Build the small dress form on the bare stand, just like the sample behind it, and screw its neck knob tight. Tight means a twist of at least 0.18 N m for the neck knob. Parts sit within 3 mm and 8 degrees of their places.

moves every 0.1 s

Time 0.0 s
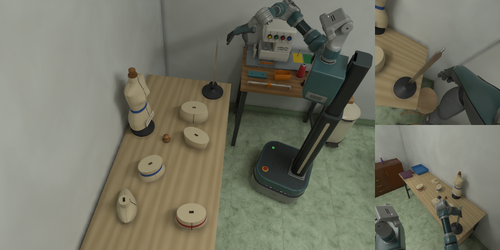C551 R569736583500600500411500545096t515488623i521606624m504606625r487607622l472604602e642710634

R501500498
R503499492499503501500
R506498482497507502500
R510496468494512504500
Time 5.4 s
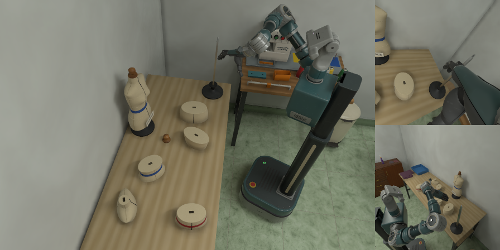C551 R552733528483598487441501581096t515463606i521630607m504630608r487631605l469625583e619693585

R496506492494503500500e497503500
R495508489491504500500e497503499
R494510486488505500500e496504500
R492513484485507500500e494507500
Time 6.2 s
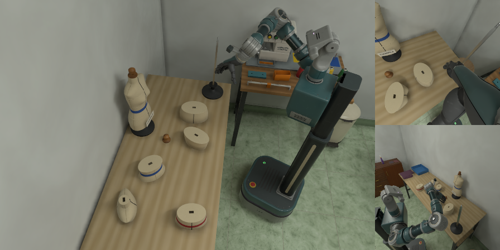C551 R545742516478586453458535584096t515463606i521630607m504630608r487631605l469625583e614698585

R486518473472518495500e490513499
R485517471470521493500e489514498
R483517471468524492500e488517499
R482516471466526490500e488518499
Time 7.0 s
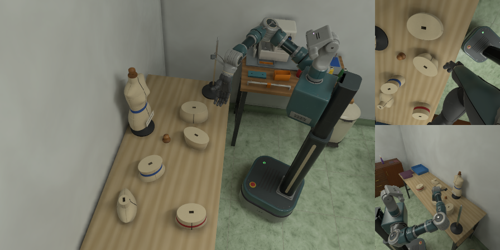C551 R528753493444533424524594523096t515463606i521630607m504630608r487631605l469625583e605711583

R473514480459537476500e488524497
R472514482456538474500e488527497
R473513484455536474500e490529499
R478510487456531478500e493530502
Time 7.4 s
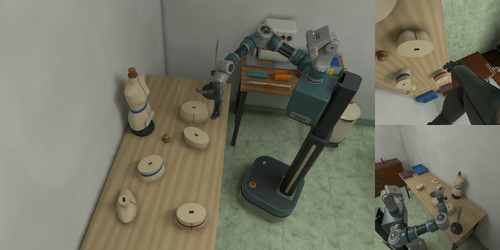C551 R516758487418518446548572450096t515463606i521630607m504630608r487631605l469625583e600721581

R485505490459525484500e497530506
R493500493462521490500
R498496496463519493500
R502493498462520491500
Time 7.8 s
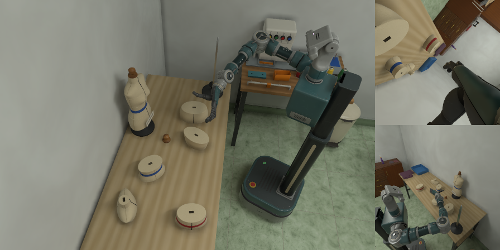C551 R511759485406510467535524409096t515463606i521630607m504630608r487631605l469625583e600732584

R503491499459521485500
R504492500454522477500
R503495502449523470500e499530499
R500499507447524466500e498526496
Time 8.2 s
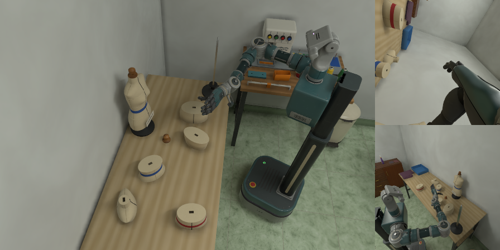C551 R512757486404525487501458409096t515463606i521630607m504630608r487631605l469625583e600743585

R493503513447525465500e497520494
R486510521449528467500e496517492
R479513529452531470500e494512489
R478515534455534474500e493507488
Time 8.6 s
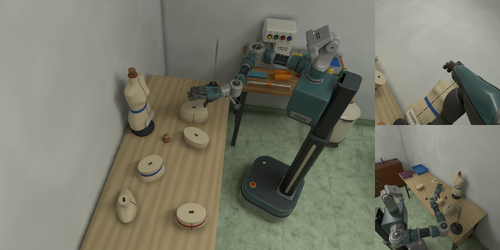C551 R508762494421560490446423468096t515463606i521630607m504630608r487631605l469625583e598749582

R479517537458535478500e493504488
R484517537461536482500e493501488
R490518536465536485500e493502487
R496518534468536488500e493501487
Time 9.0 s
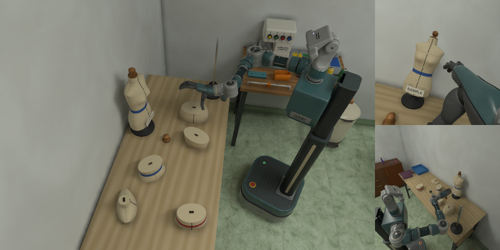C551 R502770509434574487428443541096t515463606i521630607m504630608r487631605l469625583e596751577

R501519531472535490500e493500487
R505518528476533491500e494499489
R509516525480531493500e495500490
R511514522483530494500e495502489
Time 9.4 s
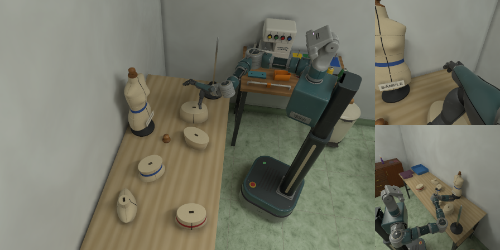C551 R503777521438578489453474585096t515463606i521630607m504630608r487631605l469625583e594751573

R513513518486527495500e496501491
R513510515488524495500e497500493
R513508513491522496500e497500493
R513507510493519497500e497500493
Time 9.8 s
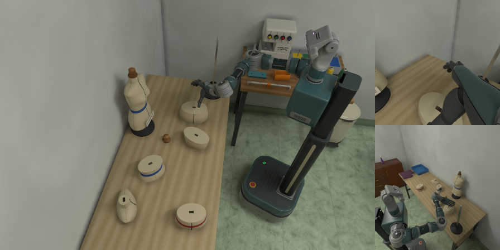C551 R509782528440580496485493599096t515463606i521630607m504630608r487631605l469625583e592752570

R512506508495515497500e498501495
R510503505496512498500e499500497
R507503504498509498500e499500497
R505501502499506499500
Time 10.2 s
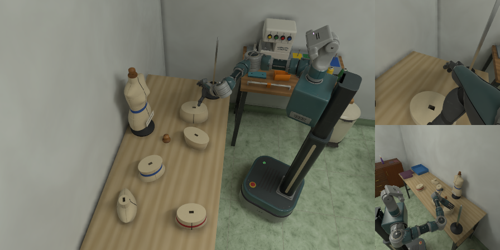C551 R513784531442582502503500600096t515463606i521630607m504630608r487631605l469625583e592752568

hold
hold
hold
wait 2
R501500501
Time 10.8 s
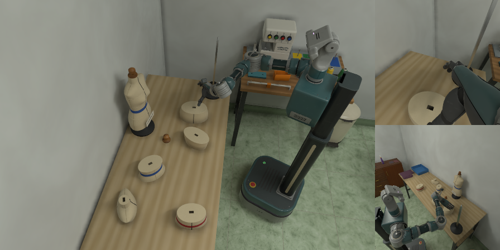C551 R513785531443582503505500600096t515463606i521630607m504630608r487631605l469625583e592752568

hold
hold
R501499499
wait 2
R501511499t500503503i500496503m500497503r500497503l501497504
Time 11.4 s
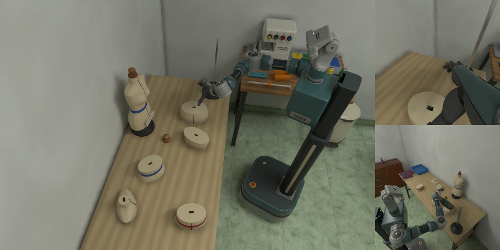C551 R513785532443582503505500600096t515463606i521630607m504630608r487630605l469625583e592752568

R501523500t500505505i500495505m500495505r500495504l501496505
R501535500i500495504r500495504l501496505
R501536500t500504503i500495504m500495504r500495504l501496504e503517499
R501531499t500503502
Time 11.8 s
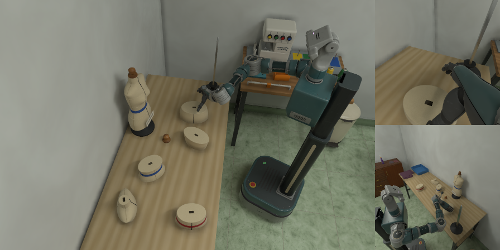C551 R513798532443582503505500600096t515469611i521623612m504624613r487624610l471620590e593759568

R501521499t500503502
R501510499t500504503i500497502m500498501
R501503499t500499500i500500501m500500501
Rt500502501i500498501m500499501
Rt500499499i500501499m500501500
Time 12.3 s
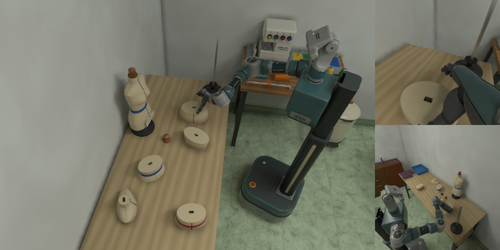C551 R513802532443582503505500600096t515471613i521621614m504622615r487623611l471619590e593761567

hold
R498501497
R493505492500501500500
R490511490
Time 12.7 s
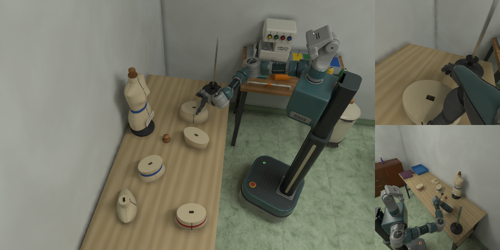C551 R512803530443582503506500600096t515471613i521622613m504623615r487623611l471619590e593762566

R490517493
R492519498
R494516500
R497511500
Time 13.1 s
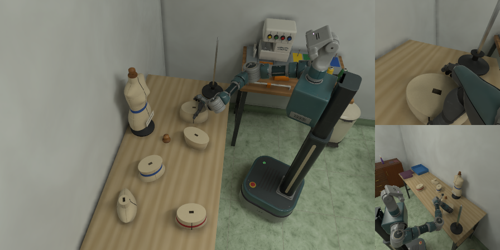C551 R508810529443582504506500600096t515471613i521622613m504623615r487623611l471619590e592765561

hold
hold
hold
Rt505501503i501494505m500493506r499495506
Rt506511508i501487506m500487505r499484506
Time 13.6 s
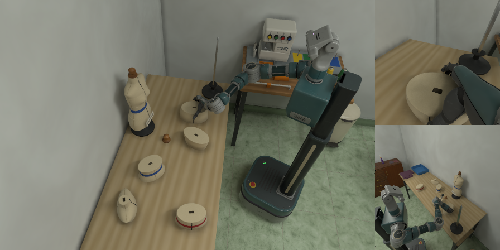C551 R508811529443582504506500600096t516471613i521621614m504622616r487623612l471619590e592766560

Rt504519510i501485506m500485504r498484506
Rt494522508i500484505m500484503r499484505
Rt492530507i500487504m500495505r501497503
R500500499t488538506i500488504m500492505r502490504
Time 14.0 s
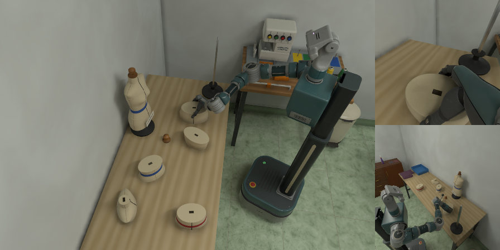C551 R508811530443582504506500600096t517486622i522607621m504610621r486610618l471619590e592765561

Rt489535505i500487503m500486502r501483503e499497500
Rt489530504i499484504m500481501r501480503
Rt489530503
Rt488534504i500486503
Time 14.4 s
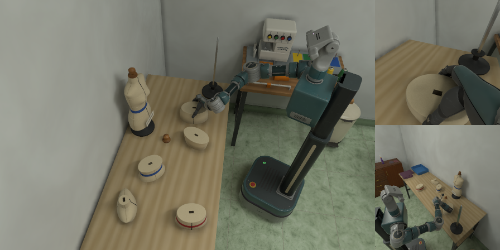C551 R508810529443582504507500600096t513487622i521606621m503610622r485610618l471619590e592764561

Rt487539504i500488503m501484502r501483503
Rt489540504
Rt489542504
R502496499
R503483500501498500500
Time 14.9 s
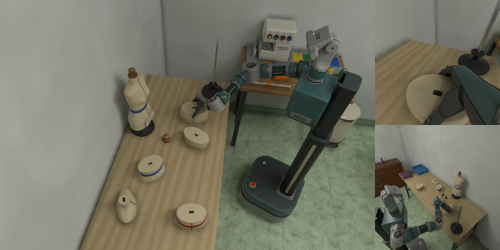C551 R508810529443582503507501600096t510489622i521606622m503610622r485610618l471619590e592764561

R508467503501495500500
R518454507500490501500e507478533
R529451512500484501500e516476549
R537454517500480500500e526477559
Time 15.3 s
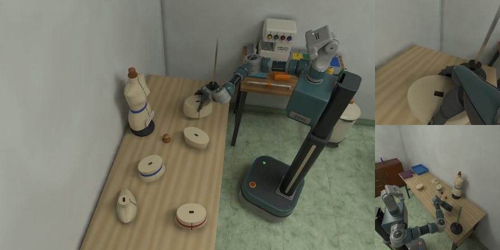C551 R514795532442582496494500600096t503489621i521606622m503611622r485611618l471619590e594757572

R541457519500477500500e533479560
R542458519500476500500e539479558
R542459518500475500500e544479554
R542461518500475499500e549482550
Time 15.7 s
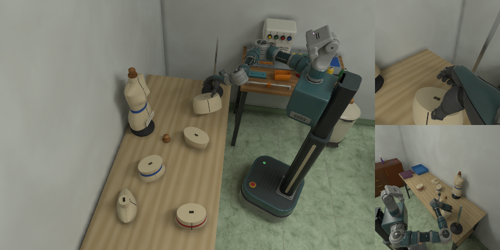C551 R530778539447582478463501593063t501518626i521596624m504597624r486596621l471619590e609748596

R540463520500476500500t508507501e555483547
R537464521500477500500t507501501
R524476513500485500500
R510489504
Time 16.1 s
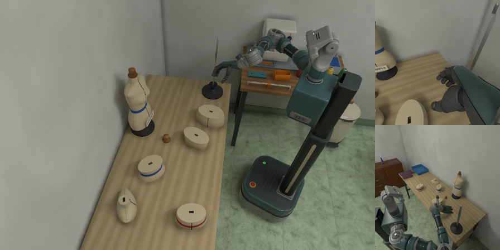C551 R544765547455581463438501578054t507526626i521594624m504594624r487593621l471619590e629743611

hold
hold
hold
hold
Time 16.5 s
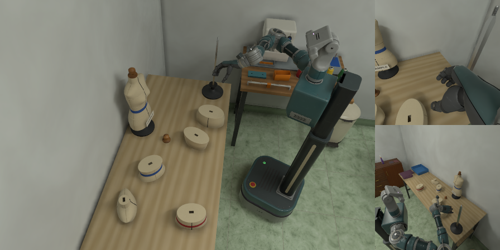C551 R544765546456582463437501578054t508526626i521594624m504594624r487593621l471619590e629742611

B499501500
B495506500
B488516500
B481527499
